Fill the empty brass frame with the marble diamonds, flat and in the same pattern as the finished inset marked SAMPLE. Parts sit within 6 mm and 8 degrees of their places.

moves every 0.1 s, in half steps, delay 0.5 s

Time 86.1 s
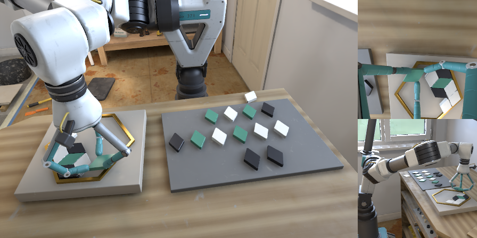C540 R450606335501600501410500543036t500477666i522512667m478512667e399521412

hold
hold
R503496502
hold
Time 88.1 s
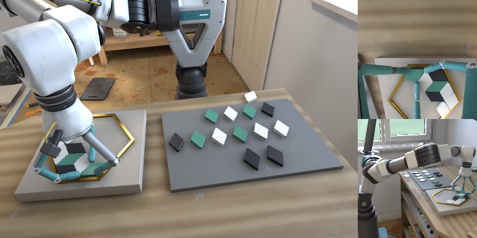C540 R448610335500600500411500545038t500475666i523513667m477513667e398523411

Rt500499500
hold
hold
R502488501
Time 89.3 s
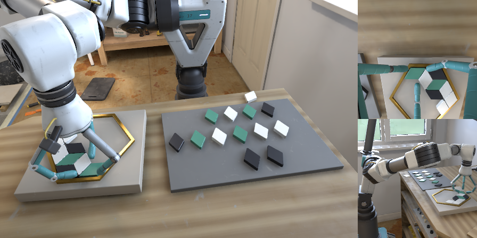C540 R450606335500600500409500542049t500469668i527515669m473515668e399522411

R639502513500454500500e581498449
R641504515501454498500e585500452
R641506515501454498500e587502455
R639508513499456497500e591510453
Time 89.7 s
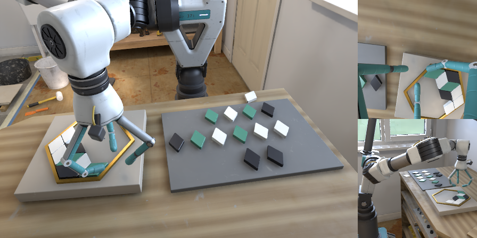C540 R471604337499600500401500517049t500469668i527515669m473515668e410518404

R637510512498456499500e592512459
R637512512498456499500e595516461
R637514512498454499500e601524460
R632516513500454500500e599528466
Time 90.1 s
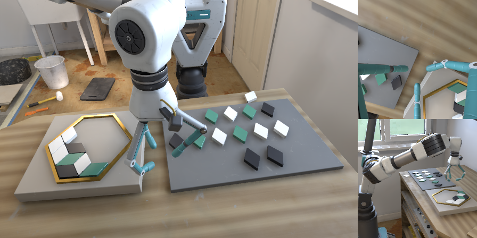C540 R492604339499600500400499493049t500469668i527515669m473515668e425517396

R620520513500454500500e593530472
R595522510501460498500
R568522508499466497500
R539516507
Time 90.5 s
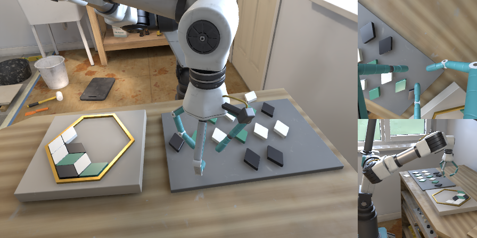C540 R519607341500600500407500464049t500469668i527515669m473515668e442518390

R518508503498490499500
hold
hold
hold
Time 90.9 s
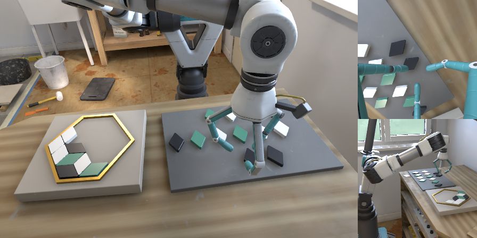C540 R535610342499600500417500444049t500469668i527515669m473515668e456523386

hold
hold
R501510503
R498522503
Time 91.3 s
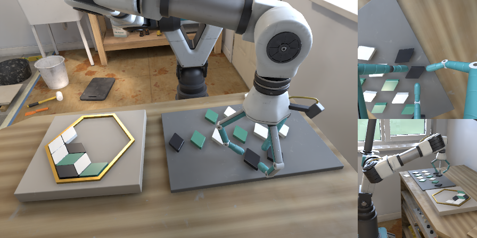C540 R538612343500600500421500438049t500469668i527515669m473515668e458524385

R498526503
R501520503
R503510502
hold
hold
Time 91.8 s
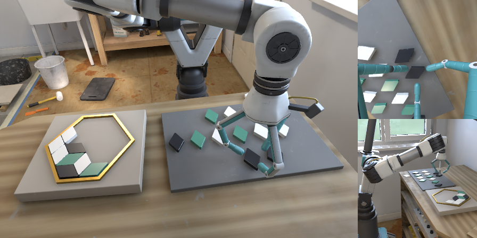C540 R538614343500600500421500438049t500469668i527515669m473515668e457525385

Rt500503499i498499499m502499499
Rt500509499i493496499m507496499
Rt500504500i498499500m502499500
Rt500503499i495497498m504497498
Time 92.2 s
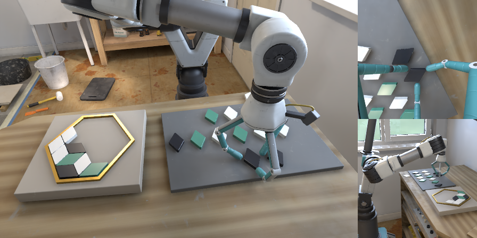C540 R538617343500600500421500438049t500469668i527515669m473515668e457526384

Rt500506496i492495495m508495495
Rt500510494i487493493m512493493
Rt500506497i492495497m509496497
Rt500503499i493496497m507496497
Rt500504499i492495497m508496497
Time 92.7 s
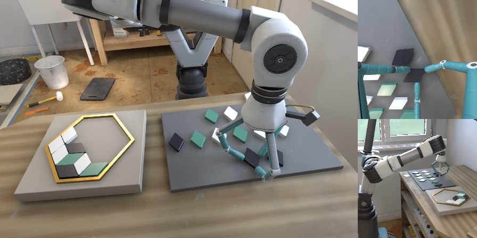C540 R538617343500600500421500438039t500475667i523513668m477513667e457526384

Ri491495496m509495496
Rt500505498i490495496m510495496
Rt500506497i489494495m510494495
hold
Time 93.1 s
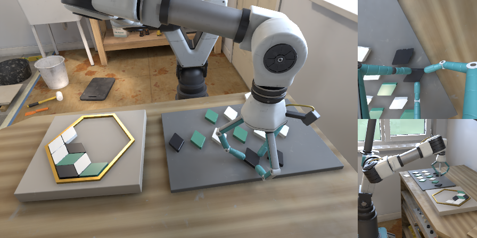C540 R538616343500600500421500438036t500477665i522512666m478512666e457526384

R501496503
R501486503
R496478502500496500500
R487472501500492500500
R467476502500486500500
R444482503500480500500e452496506
R417486504500474500500e426494512
R397488504500468500500
R386492504502466501500
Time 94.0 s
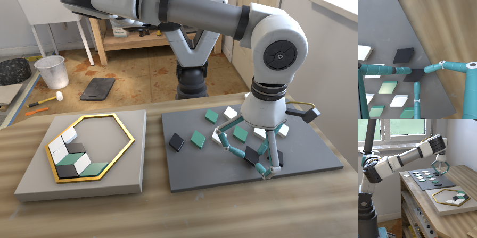C540 R537613343500600500423500436036t500477665i522512667m478512666e456525385

R382494506501464503500
R380494505501464503500e400512525
R382490506499464502500e400512533
R382488506502464501500e403514535
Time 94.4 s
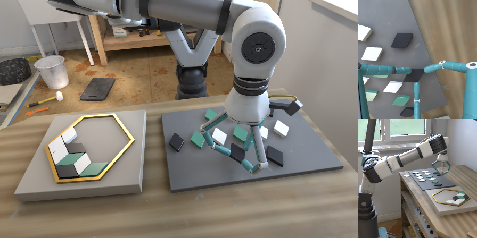C540 R522611343501600500434500425036t500477665i522512667m478512666e444524387

R380486505502464501500
R380486505502464501500
R380486505500464500500e414518547
R380484505499464502500
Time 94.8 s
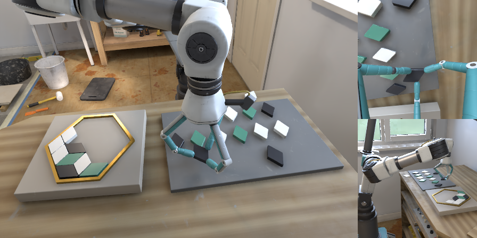C540 R504611343500600500449500414036t500477665i522512667m478512666e426525391

R382482506499464502500
R385484505501464503500
R390488504502464501500
R405490504502466501500e450520541
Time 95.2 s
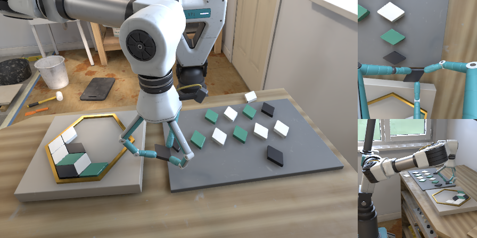C540 R480609343501600500472500404036t500477665i522512667m478512666e410528399

R424492504501470503500
R452492503499478502500
R476496503
hold
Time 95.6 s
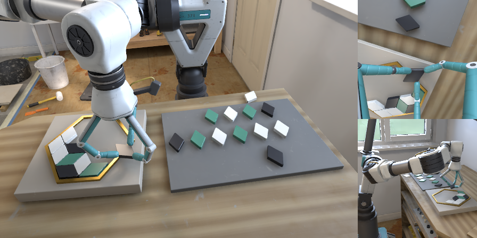C540 R463606344500600500490500400036t500477665i522512667m478512666e396532408

hold
hold
R502506501
R502514501500498500500
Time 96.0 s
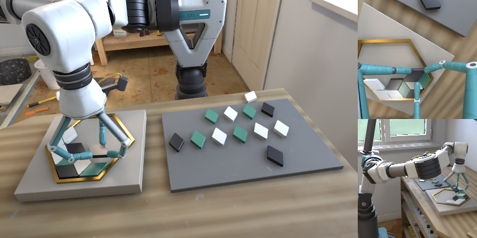C540 R452606344500600500505500400036t500477665i522512667m478512666e391534413

R503518502
R502516504
R502512501
R498510499t500505498i492495496m508496496
Rt500502500i497498499m503499499
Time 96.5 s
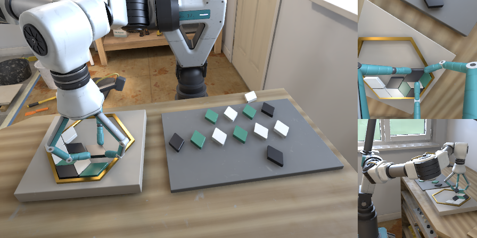C540 R452607344500600500505500400036t500477665i522512667m478512666e391534413

Rt500499500i501500500m499500500
Rt500499500i501501500m499501500
Rt500498499i502502500m498501500
Rt500495502i504503502m496503502
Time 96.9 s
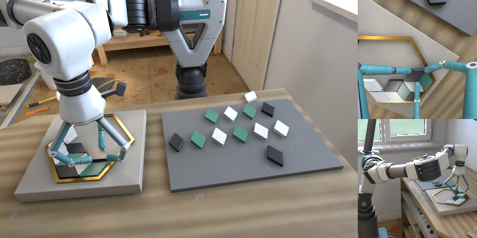C540 R452610344500600500506500400036t500477665i522512667m478512666e390536413

Rt500495503
Rt500496503
Rt500498501
Rm498502501
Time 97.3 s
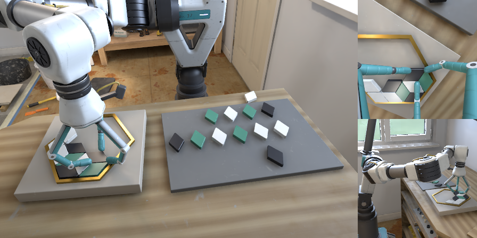C540 R451610343500600500506500400038t500476665i523513667m477512666e390536413

Rm498502502
R502498501501500498500
Rm498501502
Rm498501502
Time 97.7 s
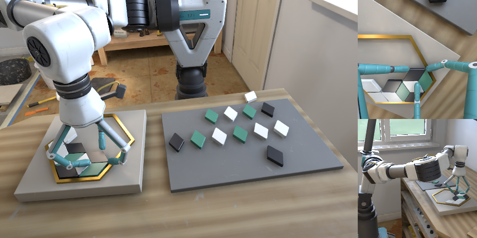C540 R451610343500600500506500400047t500470668i526515668m474515667e390536413

hold
Rm498502502
hold
R502494501
R502484501m497502502
R511474505
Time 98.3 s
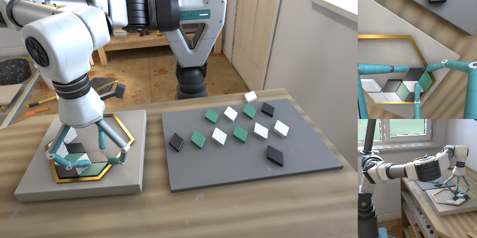C540 R452610343501600500506500400047t500470668i526515668m474515668e390536412

R528466512500498500500m499500500
R557468523m502499499
R587476533499496502500t500499500e534474475
R608486541499496502500e543470469
R616494544500496500500e547472467
R619500546500496500500
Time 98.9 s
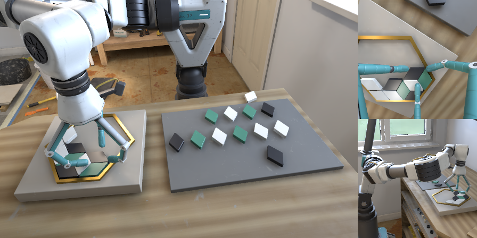C540 R453607344501600500506500400049t500470668i526515668m471517670e391535412

R617508545500496500500
R617512545500496500500
R619514546501494498500e566484458
R614516542
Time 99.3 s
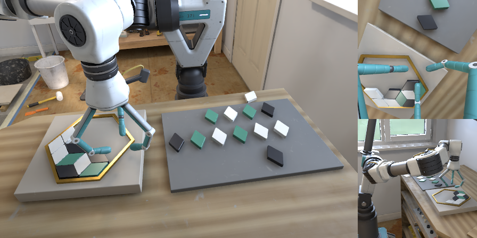C540 R471604351500600500509500400049t500469668i526515668m473516669e398530408

R608522541500496500500
R590526535500496500500
R568528528
R544522518
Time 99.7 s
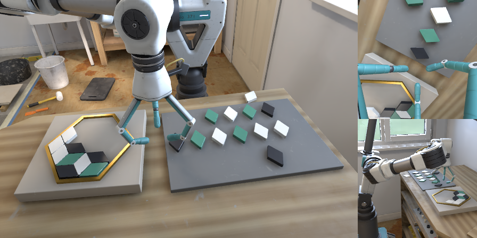C540 R489606357499600500511500401049t500469668i526515668m473516669e409526400

R522512510499498497500
hold
hold
hold
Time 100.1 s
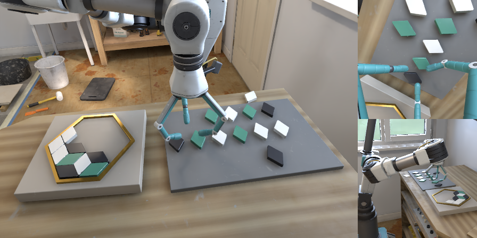C540 R506611364499600500514500401049t500469668i526515668m473516669e420525394

R502508501
R502518501
R502524501
R502520501500498500500
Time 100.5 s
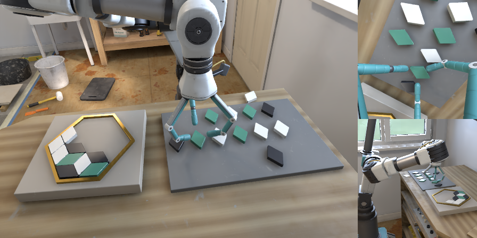C540 R507612364500600500514500401049t500469668i526515668m473516669e421526393

hold
hold
hold
Rt500503500i498499499m502498499
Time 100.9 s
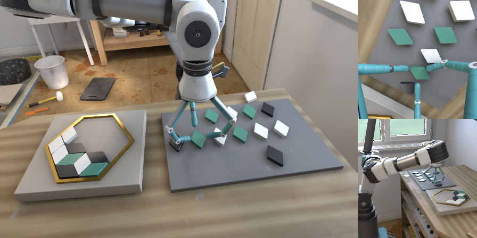C540 R508615364500600500514500401049t500469668i526515668m473516669e421527393

Rt500509500i493496499m507495499
Rt500504500i498499500m502499500
Rt500504498i496498498m505498498
Rt500506495i492495495m509495495
Rt500510494i488493493m513492493
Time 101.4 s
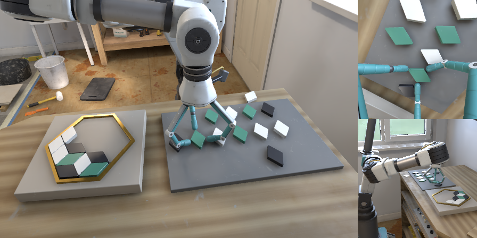C540 R507616364500600500515500401048t500469668i526515668m473516669e421528392

Rt500504498i493496497m507496497
Rt500504499i492496497m507496497
Rm508495496
Rt500505498i491495496m509495496
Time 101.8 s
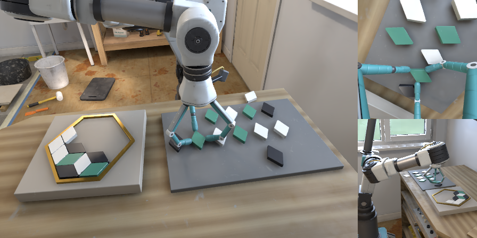C540 R507616364500600500515500401038t500475667i522513667m477513668e421528392

hold
Rt500507497i489494495m511494495
hold
R502496501
R502486501e499490504
R496476502499504502500
R489470502499510502500
R469472503500520500500
R448474501500528500500
R424476501500536500500
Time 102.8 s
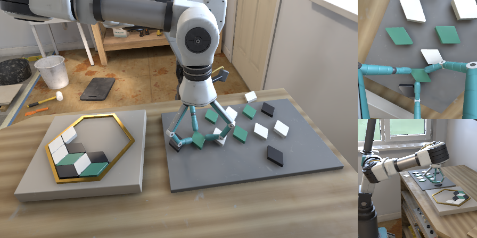C540 R507616364500600500515500401036t500477665i522512666m478512667e422528392

R406476503500542500500
R392480501500546500500e416504558
R387482502500548500500
R388484500500548500500
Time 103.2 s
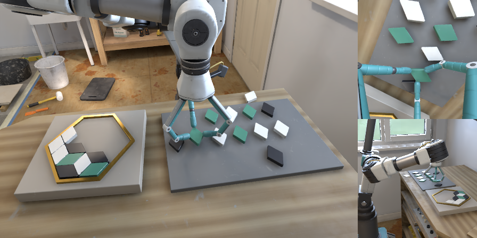C540 R503612364500600500506500400036t500477665i522512666m478512667e418525396

R387486502501548503500
R387488502501548503500
R388492500501548503500e432522567
R388494500499548502500
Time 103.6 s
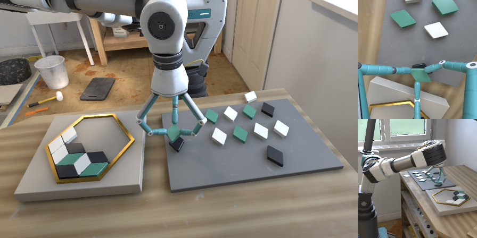C540 R488609364500600500483500401036t500477665i522512666m478512667e404525405

R388496500499548502500
R391496503501550503500
R394494502502550501500
R408494502502546501500e462526551
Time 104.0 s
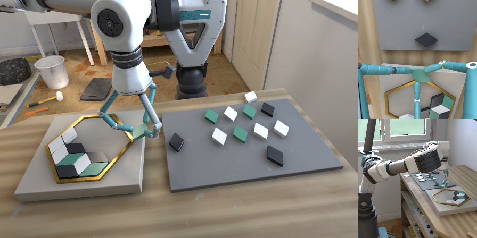C540 R468607363500600500456500410036t500477665i522512666m478512667e390529416

R428494502499540502500e472520541
R456494501499528502500
R479496502499516502500
hold
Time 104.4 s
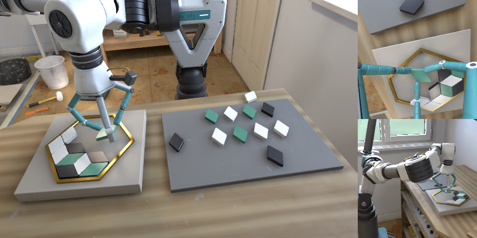C540 R446606363500600500429500429036t500477665i522512666m478512667e380535427

hold
hold
R502504501
R503510499
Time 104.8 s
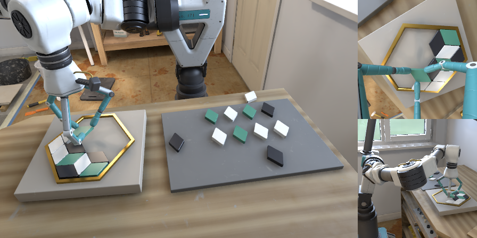C540 R436606363501600500417500444036t500477665i522512666m478512667e376537433

R502516501500502500500
R502514501
R500512500
R497510498t500505498i492495496m508496496
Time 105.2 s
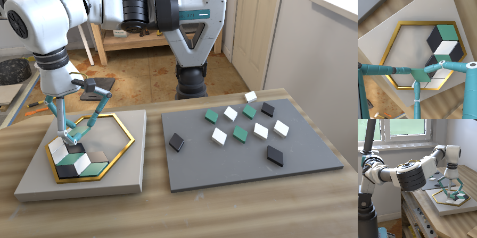C540 R436606363500600500417500445036t500477665i522512666m478512667e376537433

Rt500502499i497498499m503498499
Rt500499500i501500500m499500500
Ri501501500m499501500
Rt500498500i502502500m498501500
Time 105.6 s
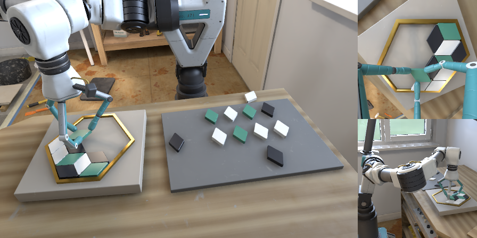C540 R436609363500600500416500446036t500477665i522512666m478512667e376539433

Rt500495502i504503501m496503501
Rt500494503i504502502
Rm497502501
Rt500498501
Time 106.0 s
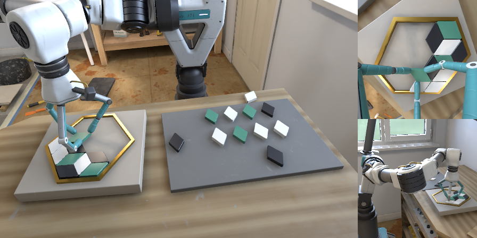C540 R435610362500600500416500446037t500476665i522512667m478512667e376539433

Ri501501501
hold
hold
R502488501
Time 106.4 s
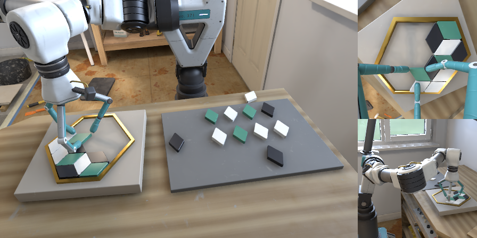C540 R435610362500600500416500446048t500470668i526515668m473515668e376539433

R506478502
R526468498500498500500
R552468495500496500500
R588474488e544456447
R617482481500494500500
R636488480500494500500
R643492480500494500500
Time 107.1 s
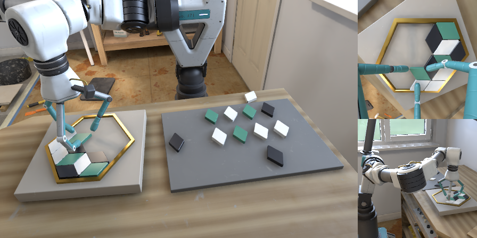C540 R437607362500600500416500445048t500470668i527515669m473515668e377538432

R642496481500494500500e587458419
R643498480498494499500
R642500481498494499500
R642502481498494499500
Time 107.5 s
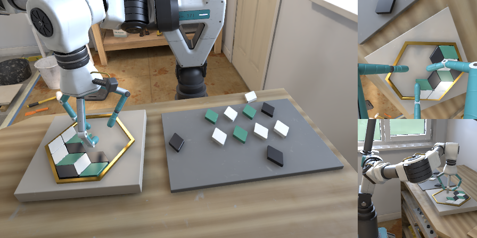C540 R453604359500600500418500443049t500470668i527515669m473515668e386530421

R643502480498494499500e605484432
R640504480500494500500e612486436
R641504479498494499500e614494440
R642506481499494497500e616502444
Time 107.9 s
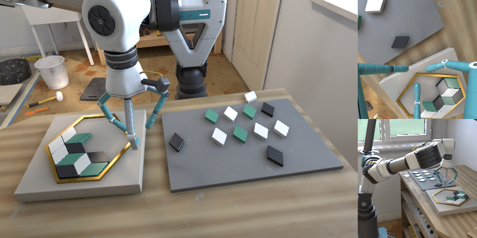C540 R481604355499600500420499439049t500470668i527515669m473515668e403522407

R642508481499494497500e619506451
R642510481498494499500
R640512480498494499500
R638514479498494499500
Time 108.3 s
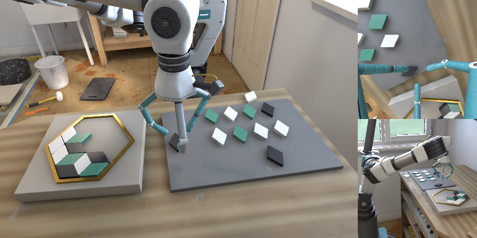C540 R505605351499600500423499437049t500470668i527515669m473515668e423519396

R633514480498494499500e625528474
R623518483498494499500e622528482
R598520488498494499500
R572520491
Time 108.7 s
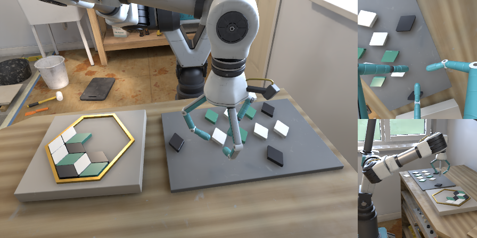C540 R526607348499600500425500434049t500470668i527515669m473515668e445520388

R539512496498496499500
hold
hold
hold
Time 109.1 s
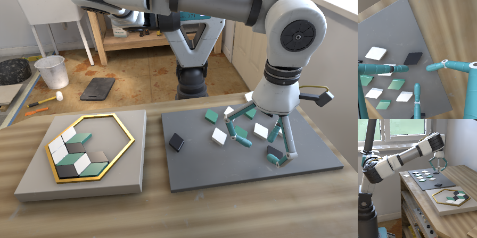C540 R547610345499600501427500432049t500470668i527515669m473515668e466525385

hold
hold
R501512503
R501522503500502500500
